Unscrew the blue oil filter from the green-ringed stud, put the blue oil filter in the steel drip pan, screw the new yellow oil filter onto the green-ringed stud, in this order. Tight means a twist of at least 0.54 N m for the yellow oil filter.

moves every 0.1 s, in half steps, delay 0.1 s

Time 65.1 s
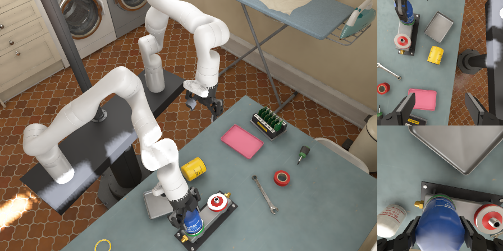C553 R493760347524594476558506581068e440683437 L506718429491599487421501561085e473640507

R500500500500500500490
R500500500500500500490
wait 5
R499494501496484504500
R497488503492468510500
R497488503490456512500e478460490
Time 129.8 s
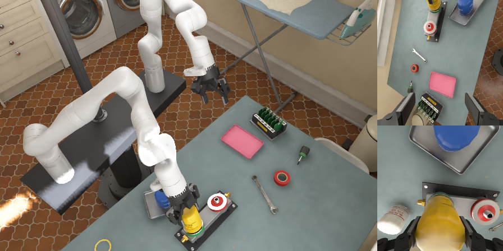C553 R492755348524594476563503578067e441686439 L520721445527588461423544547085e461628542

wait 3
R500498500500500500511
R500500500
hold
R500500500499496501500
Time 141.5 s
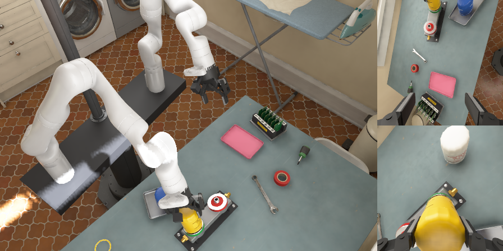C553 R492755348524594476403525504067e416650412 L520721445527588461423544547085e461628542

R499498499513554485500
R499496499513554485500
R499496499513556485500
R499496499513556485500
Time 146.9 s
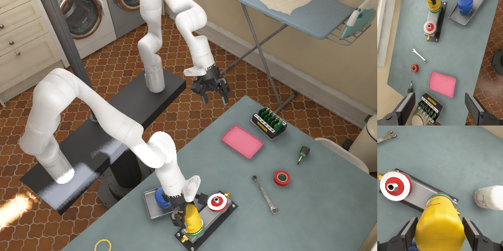C553 R492755348524594475472482406078e407647395 L520721445527588461423544547085e461628542

R500500500488444514500
R500500497485446513500
R501502501485446513500
R499502501487446515500
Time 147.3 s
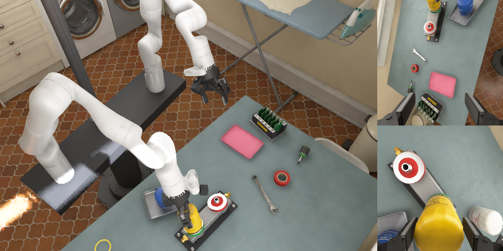C553 R492755348524594476516471406078e406647391 L520721445527588461423544547085e461628542

R499500499488448514500
R500498500487448512500
R500500500485446513500
R500500500487446515500
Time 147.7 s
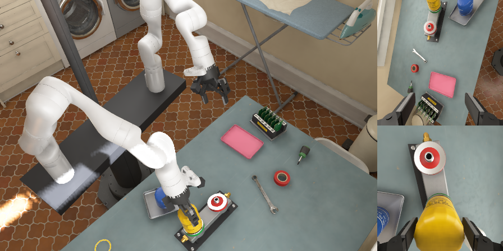C553 R492755348524594476556466425078e404647387 L520721445527588461423544547085e461628542

R500500500487448515500
R500502500488448514500
R501502501488446514500
R500502497485442513500
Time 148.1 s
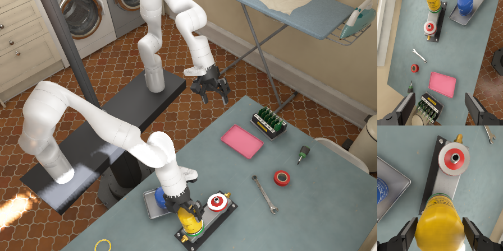C553 R492755348524594476585468459078e403648383 L520721445527588461423544547085e461628542

R501500501484436518500e487512455
R499500501482430519500e485522433
R499500499482430519500e484528428
R500500500484432518500e485532430
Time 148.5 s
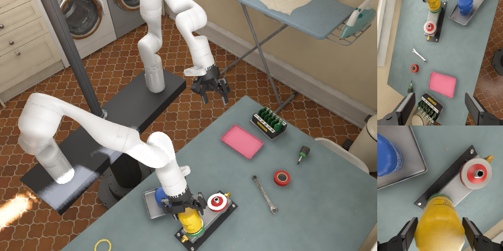C553 R492755348524594476597478510078e400651374 L520721445527588461423544547085e461628542

R503502500484434518500e489538432
R500500497482436516500e493542436
R500502500485440516500e496546439
R500502500487442515500e500548443
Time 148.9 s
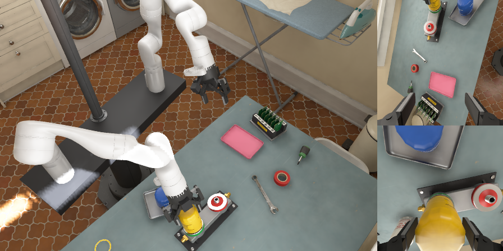C553 R492755348524594476580495560078e397659359 L520721445527588461423544547085e461628542

R500502500487444515500e501550448
R500502500485446513500e505552452
R503502503485446513500e509554457
R500504500488454514500e510548466
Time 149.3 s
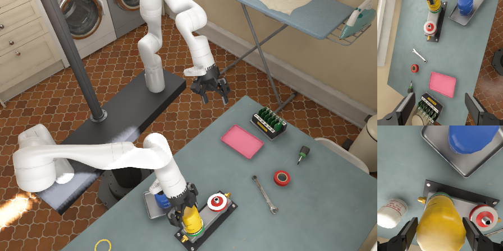C553 R492755348525594476546510588078e397670347 L520721445527588461423544547085e461628542

R500504500493476507500e508528485
R501502501497494503500
hold
R500500503500500500460
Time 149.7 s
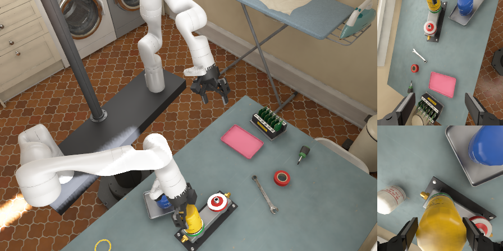C553 R492755348524594476525518595078e398677342 L520721445527588461423544547085e461628542

R500500500500500500460
R500500500500500500460
R500502500500500500460
R499502499500502500490
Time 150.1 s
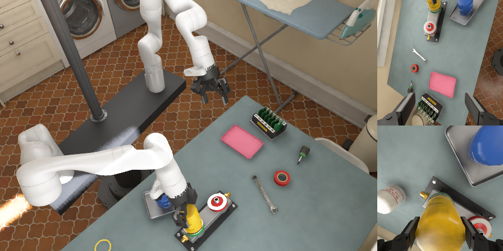C553 R492755348524594476525518595067e399676342 L520721445527588461423544547085e461628542

R500502500500502500490
R500502500500500500490
hold
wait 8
R500502500506524495500e496476517
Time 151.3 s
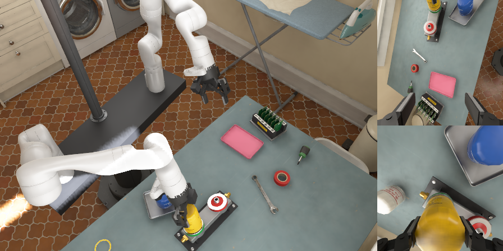C553 R492755348524594476525518595067e398676342 L520721445527588461423544547085e461628542

R500502500512546489500e494452535
R500502500515554487500e495448542
R499502501513556485500e496448547
R499502501513558485500e499450552
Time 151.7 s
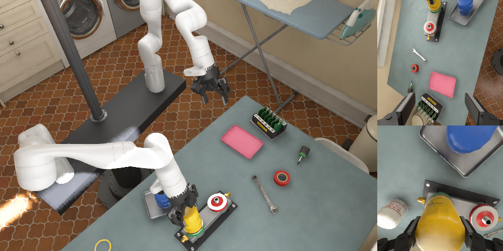C553 R492755348524594476557506582067e398668349 L520721445527588461423544547085e461628542

R499502501515558487500e503452557
R499502501516560485500e507454561
R499502501516564485500e508458566
R499502501516566482500e512462567
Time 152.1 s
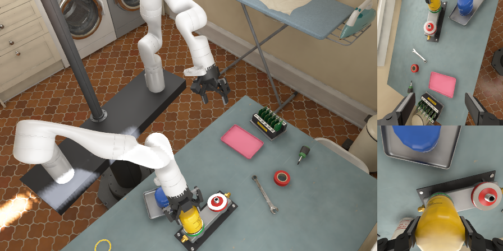C553 R492755348524594476588489547067e398657361 L520721445527588461423544547085e461628542

R499502501516570482500e515466570
R499502501516572482500e518472573
R500502503518570484500e521478573
R501500501516564485500e521484568
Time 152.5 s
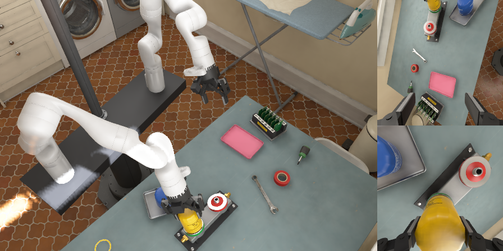C553 R492755348524594476596473492067e401650376 L520721445527588461423544547085e461628542

R501500501515558487500e520490558
R501500501513554488500e520494552
R501500501513554488500e515498538
R501500501513554488500
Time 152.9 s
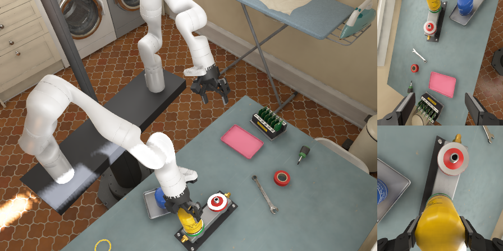C553 R492755348525594476578466448067e405647389 L520721445527588461423544547085e461628542

R501500501513554488500
R501500501515554487500
R501500501515554487500
R501500501515554487500
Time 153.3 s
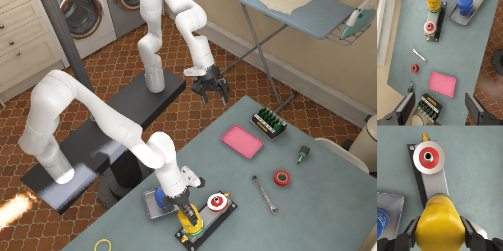C553 R492755348524594475545467417067e406647394 L520721445527588461423544547085e461628542

R503500500515554487500
R503498500515554487500
R503498500516556485500
R503498500516556485500
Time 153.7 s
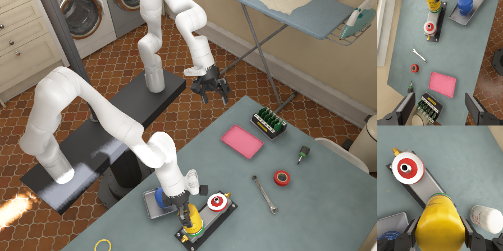C553 R492755348524594475502474403067e408647397 L520721445527588461423544547085e461628542

R501498499515554487500
R501498499515554484500
R501498499515556484500
R501498499516556485500
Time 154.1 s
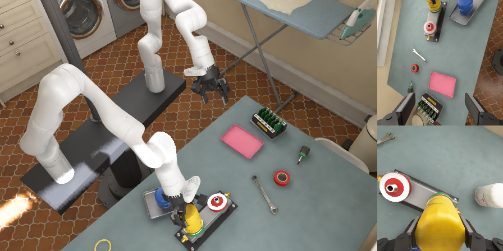C553 R492755348524594475458487410067e410647401 L520721445527588461423544547085e461628542

R501498499515554487500
R501498499513554485500
R501498499513556485500
R501498499513556485500
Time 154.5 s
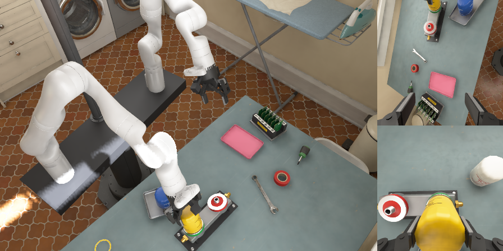C553 R492755348524594476423503436067e412648405 L520721445527588461423544547085e461628542

R501498499513556485500
R501498499513556485500
R501498499513556485500
R500498497513556485500e512508522
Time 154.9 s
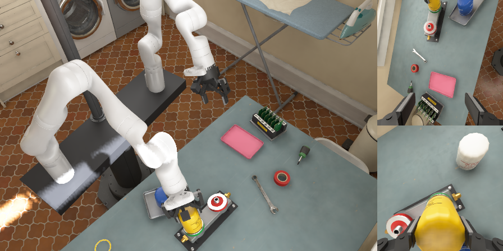C553 R492755348524594476405518475067e414649408 L520721445527588461423544547085e461628542

R500498497515558484500e513508523
R500498497515558484500e510508520
R500498500513558485500e509508519
R500498500513558485500
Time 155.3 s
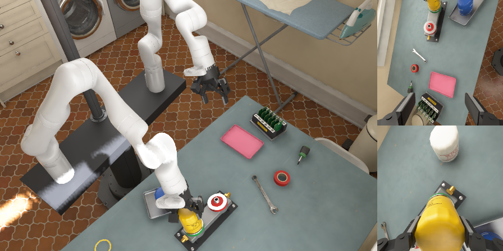C553 R492755348524594476406529519067e416651413 L520721445527588461423544547085e461628542

R500498500516560485500
R500498500516560485500
R500498500515558487500
R500498500515558487500
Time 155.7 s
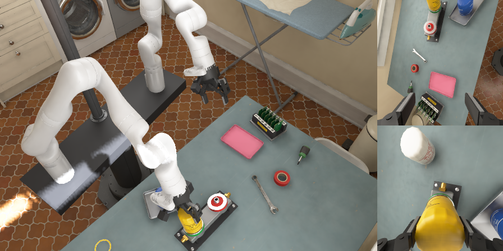C553 R492755348524594476427534560068e418652416 L520721445527588461423544547085e461628542

R501498501512556484500
R501500501516564485500e525524534
R501500501519572485500e543544550
R501500501518574481500e545552559
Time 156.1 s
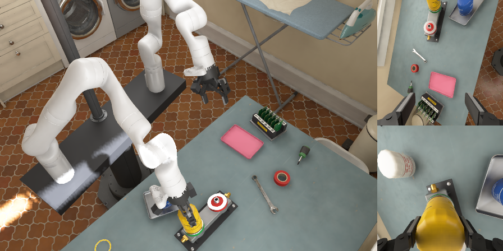C553 R492755348524594476465531588068e422656421 L520721445527588461423544547085e461628542

R500500500518572481500e546558553
R500500500518568481500e545562543
R500498500516568482500e545568540
R501498499515564484500e542568535
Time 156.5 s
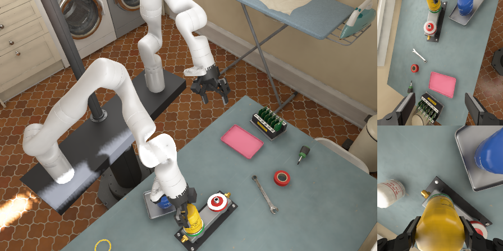C553 R492755348524594476519519596068e431668432 L520721445527588461423544547085e461628542

R501500499513560485500e538568524
R501500499515560484500e536568522
R500500500512544489500e526552511
R500500500506520495500e511522503
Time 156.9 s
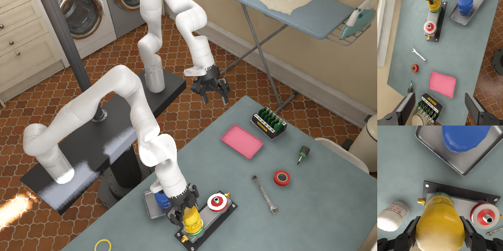C553 R492755348524594475560506580067e440683438 L520721445527588461423544547085e461628542

R499500501501506499500
hold
hold
R499502501501502499518
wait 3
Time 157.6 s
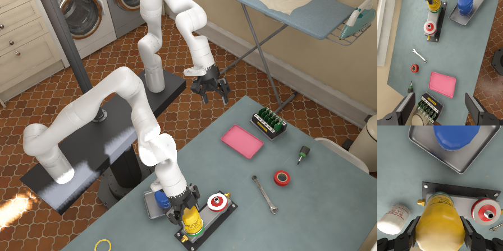C553 R492755348524594475563504578067e441685439 L520721445527588461423544547085e461628542

hold
hold
hold
hold
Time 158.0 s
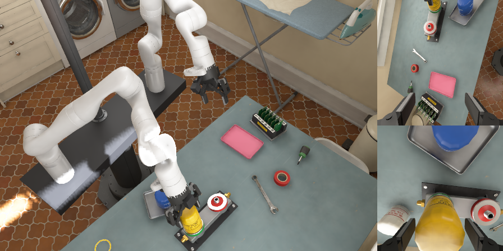C553 R492755348524594476563503577085e441685439 L520721445527588461423544547085e461628542

R499496499
R496480504
R490462509
R485444516
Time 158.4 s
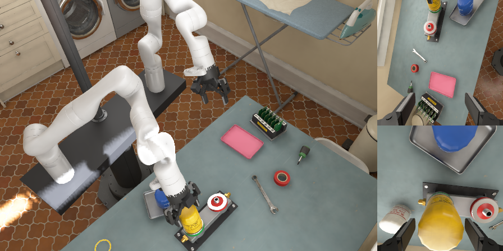C553 R491752348525594476564503577085e441684439 L520721445527588461423544547085e461628542

R478434520
R466428522502500496500e468456515
R458430525505498493500e461452519
R449434525506496492500
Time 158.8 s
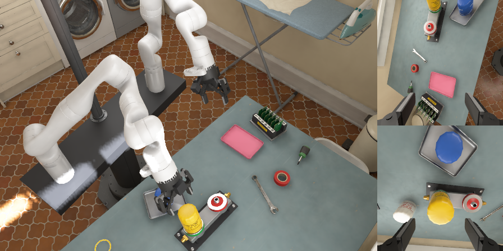C553 R485737353527593477563501577085e434675443 L520721445527588461423544547085e461628542

R444440527506496492500
R448450523505496490500
R458460522506496492500
R470472514504498496500
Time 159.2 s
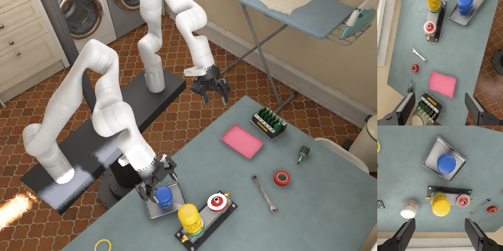C553 R474725359535592482560493579085e423663447 L520721445527588461423544547085e461628542

R481480509503498497500
R491492505
hold
hold
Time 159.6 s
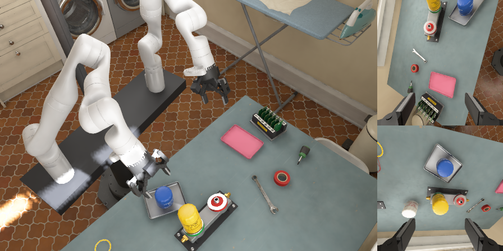C553 R470721360537591484559490580085e417658448 L520721445527588461423544547085e461628542

hold
hold
hold
hold
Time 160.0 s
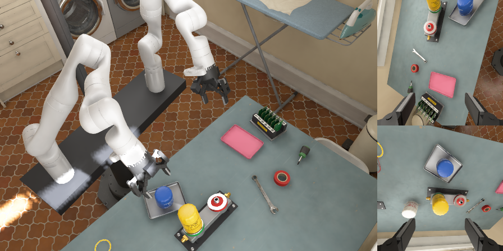C553 R470721360537592484559490580085e417658448 L520721445527588461423544547085e461628542

hold
hold
hold
hold
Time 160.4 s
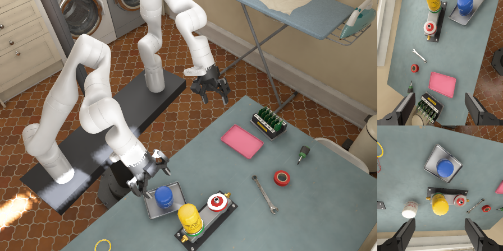C553 R470721360537592484559490580085e417658448 L520721445527588461423544547085e461628542

done
